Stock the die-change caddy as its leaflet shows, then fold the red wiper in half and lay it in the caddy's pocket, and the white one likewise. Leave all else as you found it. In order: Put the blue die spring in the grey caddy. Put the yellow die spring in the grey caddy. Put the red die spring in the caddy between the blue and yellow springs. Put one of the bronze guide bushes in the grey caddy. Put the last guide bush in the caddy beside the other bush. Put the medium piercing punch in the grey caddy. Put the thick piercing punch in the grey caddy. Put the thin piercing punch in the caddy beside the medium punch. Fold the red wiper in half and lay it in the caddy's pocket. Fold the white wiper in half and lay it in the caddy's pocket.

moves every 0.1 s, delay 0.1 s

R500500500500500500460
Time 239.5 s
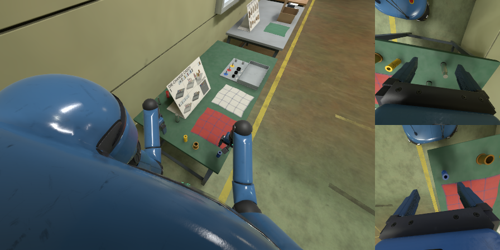C558 R557682317500600500417500556094e552647240 L452691357500600500417500556094e459652280

R499503501502498499460
R497507503505496498460
R495512505508494496500
R494516507510492495461
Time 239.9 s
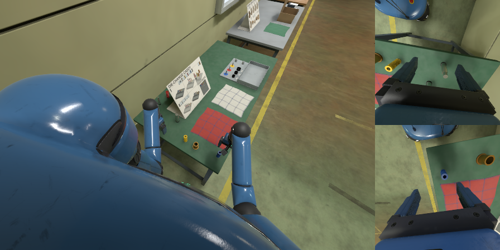C558 R556684318502600505415499553083e552647239 L452692357500600500417500556094e459652280

R493518508511491494500
R493518509512490494500
R494517508511490495500
R495514506511492495500
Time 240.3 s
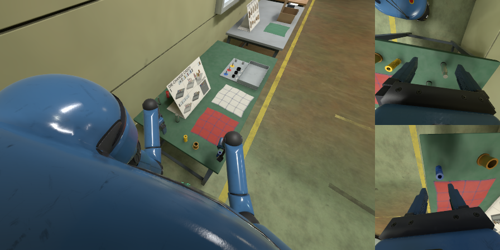C558 R553692321509597522408499540051e550650231 L452691357500600500417500556094e459652280

R496514505508494496500
R497515503504497498500
R498511502
R499504501501500500500
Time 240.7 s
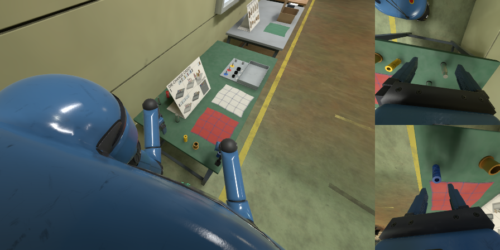C558 R552698323511594532406500533051e549651225 L452691357500600500417500556094e459652280

hold
R500500499
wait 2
R500511500
R500523500
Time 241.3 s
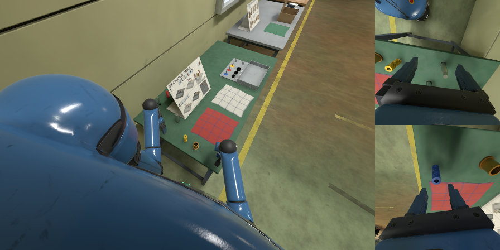C558 R552699323511594533406500533051e549651225 L452691357500600500417500556094e459652280

R500529500
R500529500500499500500
R500524500
R500517500500500500500
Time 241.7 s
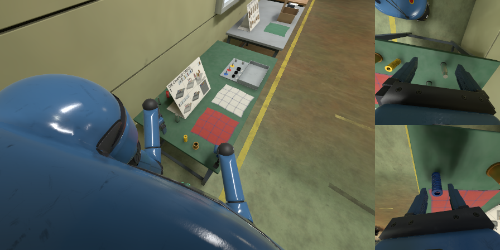C558 R552710323511594532405500532051e549651225 L452691357500600500417500556094e459652280

R500509500
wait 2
R500499500500500500460
R500500500500500500460
R500500500500500500460
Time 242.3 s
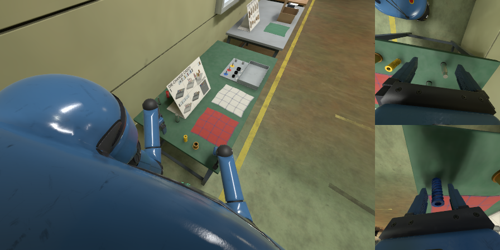C558 R552715323511594532405500532051e549651225 L452691357500600500417500556094e459652280

hold
R500499500500500500460
R500499500500500500468
hold
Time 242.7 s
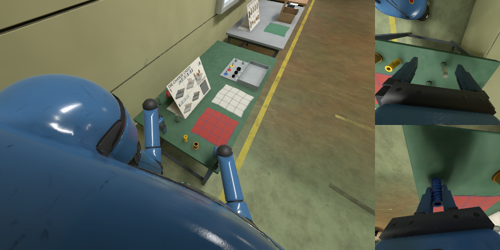C558 R552715323511594532405500532025e549651225 L452691357500600500417500556094e459652280

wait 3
R501486499 L506492509502502500460
R504473497 L512483519505504500460
R516472490500502501500 L518476527507505500460
R530478483500504501500 L521473532509506500460
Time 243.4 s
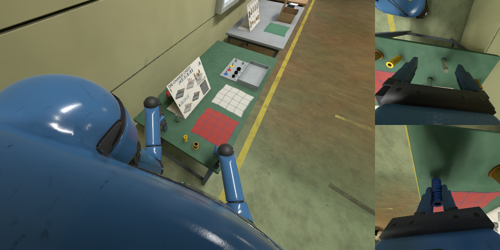C558 R552709323511594532405500532025e549651224 L454688361500600503419498558092e460652283

R539484477500506501500 L523471535509506500474
R544488474500506501500 L522471533509506499500
R545490473500506501500 L518476527508505499500
R545491473500507501500 L513483520506504500500
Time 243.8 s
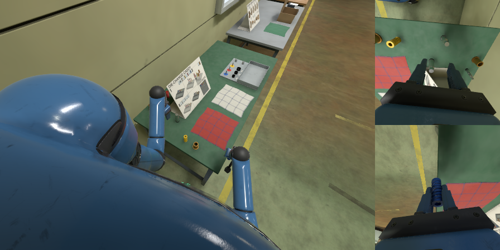C558 R568702314511594532408498539025e551653216 L464676376501599516424490565051e461649293

R544491474500507501500 L506491511
R545491474499506501500
R545490474499506501500 L500500500
R543491474500506501500
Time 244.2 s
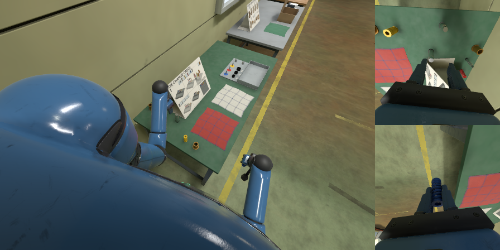C558 R588698302512594531412496548025e551653210 L467671381502598521427487567051e462648297

R536493478500505500500
R527495484500504500500
R515496492
hold
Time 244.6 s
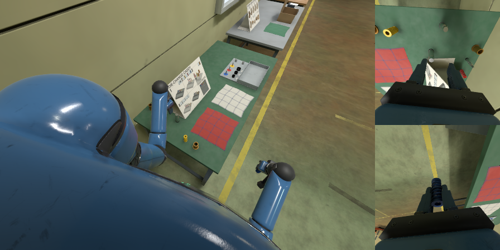C558 R603694292513595530416495554025e552653210 L467671381502598521427487567051e462648297

R500499500
hold
B500501500
B503508500
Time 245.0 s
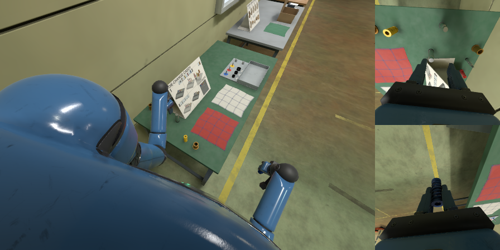C558 R605694292514595530416495555025e552653210 L467671381502598521427487567051e462648296

B508522501
B513537501
B517547501
B519552501
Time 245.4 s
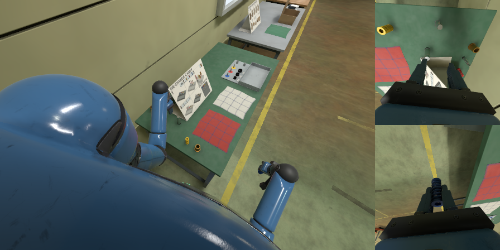C557 R604694293513594530416494555025e550653213 L466670383501597522427486567051e460648299

B518550502
B515542501
B510529501
B504513500
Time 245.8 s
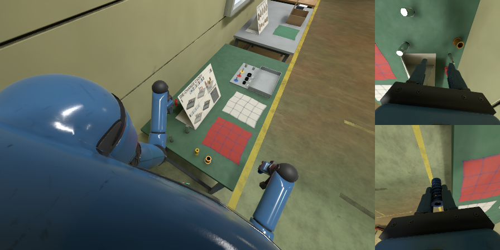C558 R606694290514595529416496555025e554653207 L468672380502598521427488567051e464648294

hold
hold
hold
hold
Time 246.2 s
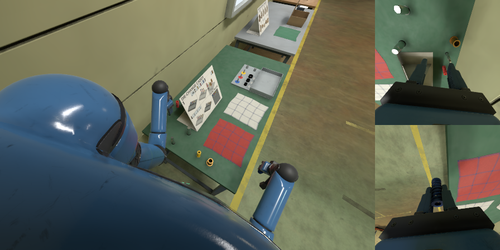C558 R605694292514595530416495555025e552653210 L467671381502598521427487567051e462648297

hold
hold
hold
hold
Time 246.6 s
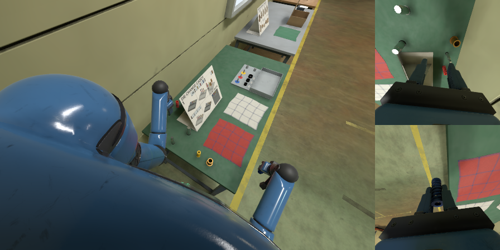C558 R605694291514595529416495555025e553653209 L468672381502598521427487567051e463648296

hold
hold
R500502500 L500503500
R499508501e500508500 L499509501e500508500
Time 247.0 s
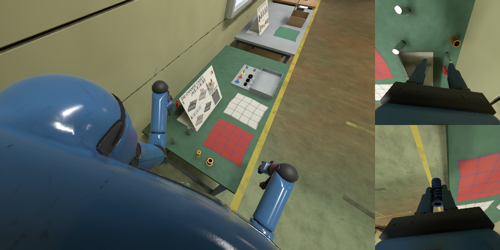C558 R604694292514595530416495555025e552653210 L467671381502598522427487567051e462648297

R499515501e500517500 L499516501e500517501
R500520500e500522500 L500521500e500522500
R500524500e500521499 L500524500e500522498
R500525499e499520499 L500524499e500521498
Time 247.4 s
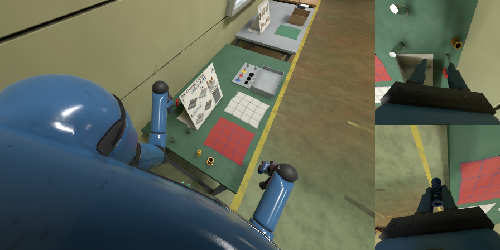C558 R605694292514595530416495555025e552653209 L467672381502598521427487567051e462648296

R500522499e500520499 L500521499e500520499
R500519500e500520500 L500520500e500520500
R500518500e500520500 L500519500e500520500
R500518500e500520500 L500519500e500520500
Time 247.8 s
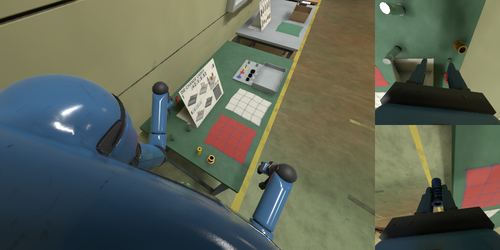C558 R605696292514595530416495555025e552653209 L467673381502598521427487567051e462648296

R500519500e500520500 L500519500e500520500
R500520500e500520500 L500520500e500520500
R500519499e500520500 L500519500e500520500
R499517499e500520500 L500517499e500520501
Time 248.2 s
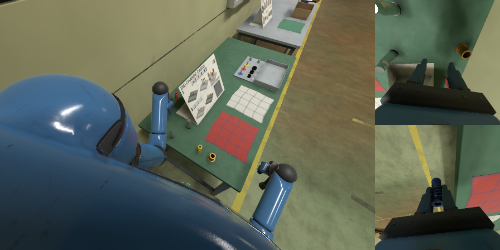C558 R605696292514595530416495555025e552653209 L467673381502598521427487567051e462648296

R499512500e501520501 L500512500e500519503
R500505500 L500506500
hold
hold
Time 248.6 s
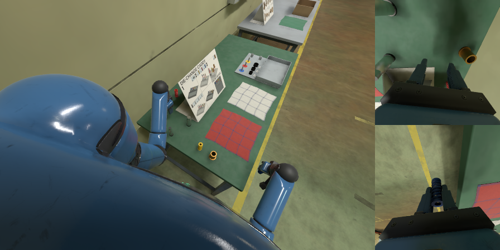C558 R605694292514595530416495555025e552653209 L467671381502598521427487567051e462648297

hold
hold
L500492512502502497500
L500483526503505494500
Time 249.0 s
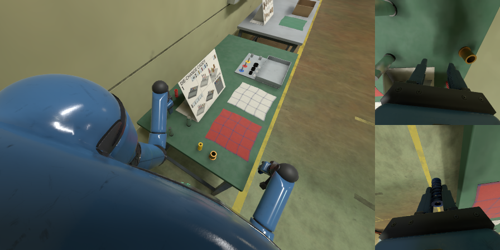C558 R605694292514595530416495555025e552653210 L467671381502598521427487567051e462648297

L501478538504507493500
L503479545504508492500
L506483550503508492500
L509488551503507493500
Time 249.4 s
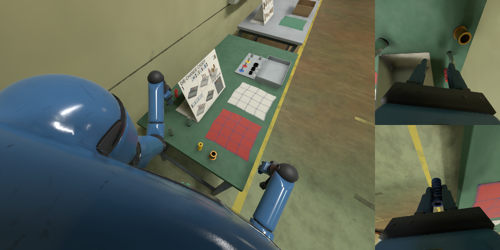C558 R605694292514595530416495555025e552653210 L468663396514596526432491573051e460642310

R500500500 L513494551501507494500
L515501549500507495500
L517507544499506496500
L519512539497505498500
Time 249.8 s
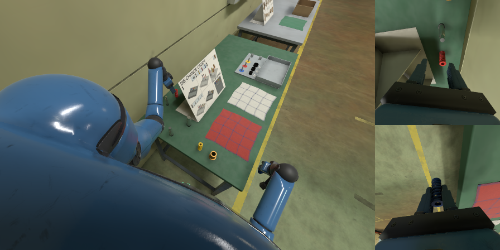C558 R605694292514595530416495555025e552653210 L474661419526593524440496580051e460629328

L516515528497504500500
L511517515499503501500
L505513506
L502505501500500500500
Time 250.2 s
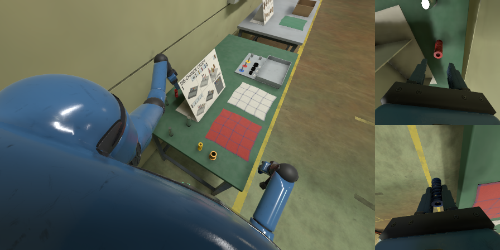C558 R605694292514595530416495555025e552653209 L480667431529594519445500584051e462616340

hold
hold
L500511500
L501523500
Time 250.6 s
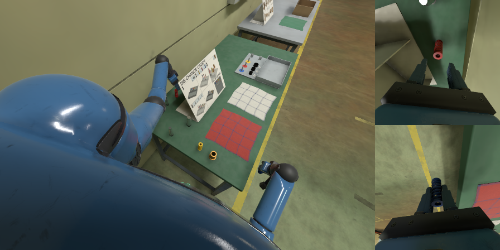C558 R605694292514595530416495555025e552653210 L481668432529594519445500584051e462615341

L501529499
L501530499
L500525499
L500517499
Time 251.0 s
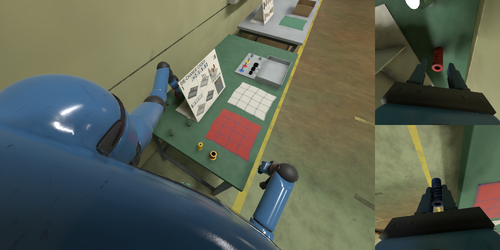C558 R605694292514595530416495555025e552653210 L481680431529594518445500584051e462615341

L500508500
L500502500
hold
L499500500500500500460
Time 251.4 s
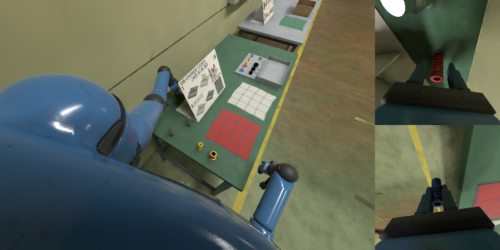C558 R605694292514595530416495555025e552653210 L481685431529594519445500584051e462613342

L500500500500500500460
L500499500500500500460
hold
hold
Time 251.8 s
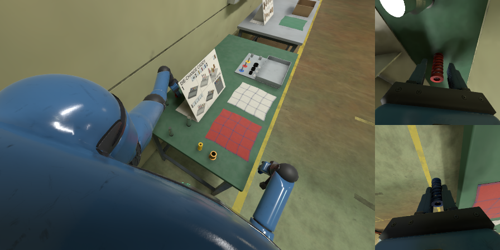C558 R605694292514595530416495555025e552653210 L481685431529594519445500584051e462613342

L500500500500500500460
hold
hold
hold
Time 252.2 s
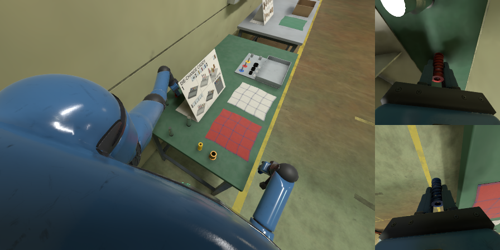C558 R605694292514595530416495555025e552653210 L481685431529594518445500584024e462613342

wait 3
R511495491500502500500 L500486500
R524490481500504500500 L499471501501500500500
R534487473499506499500 L498461505504499500500
R540485468499507499500 L497456508508498501500
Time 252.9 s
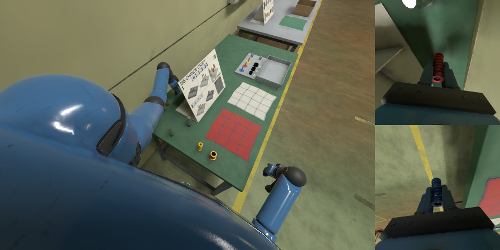C558 R612691286515595529419495558025e552653209 L481677432528594520445499584024e462615340

R542484466499508499500 L495451513512498501500
R542484467499508499500 L494450516514498501500
R542484467499507499500 L496448516516497501500
R542484467499507499500 L500447513517497501500
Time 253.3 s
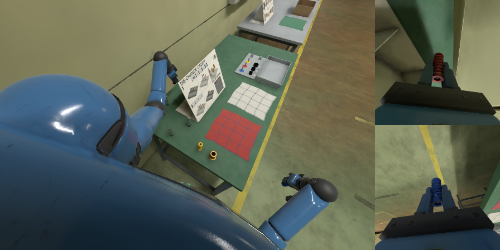C558 R630685272519595526426496567025e556653211 L479655438526589538442483580024e462619338

R542484467499508499500 L508447506516498500500
R543484467499508499500 L515447500514499499500
R543484466499507499500 L522451494513500498500
R542484466499507499500 L527454490513501498500
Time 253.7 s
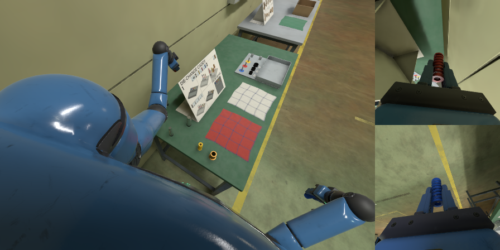C558 R648678257523595523434498575025e565652214 L483632440525577558440465572024e464623335

R542484467500508499500 L532460484510502497500
R540484468500508499500 L536466480508503496500
R534486473499506499500 L539472477507504496500
R525490480499504499500 L542479474506505496500
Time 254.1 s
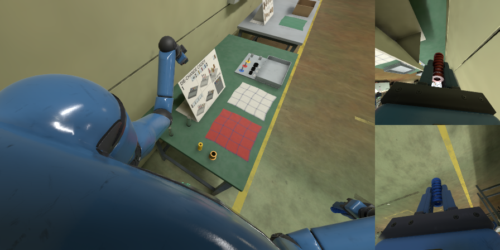C558 R666671243526594520442498582025e578648214 L498616432531566568441458568024e469626331

R514494489 L544486472503505495500
R504497497500501499500 L545493471500505495500
L544500470498505496500
L543507470498505496500
